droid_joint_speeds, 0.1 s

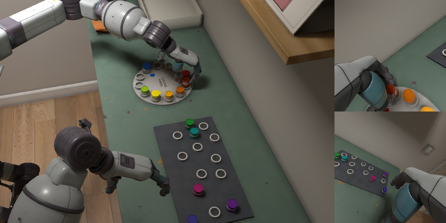R joints 99 60 -34 123 -115 101 -135, 680 -306 227, 0 0 -100, 100 0 0, 119, tips 21 -14 152, 30 130 154, 6 130 155. L joints 121 54 -84 96 59 -68 53, 879 296 59, 1 0 -100, -100 -9 -1, 24, tips 22 -34 153, 34 -78 154, 9 -79 155. Torso joints 279. Base. Camera 732 -805 1088, 4 67 -74, 100 -6 0

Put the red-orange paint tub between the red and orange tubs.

[0.00, 0.00, 0.00, 0.01, 0.00, 0.00, 0.00, 0.00, 0.000, 0.000, 0.000, 0.000, 0.000, 0.000, 0.000, 0.000, 0.000, 0.00, 0.01, 0.00, 0.01, 0.00, 0.00, 0.00, 0.93, 0.001, -0.011, 0.001, 0.000, 0.000, 0.000, -0.009, 0.010, 0.000, 0.000, 0.000, 0.000, 0.00]
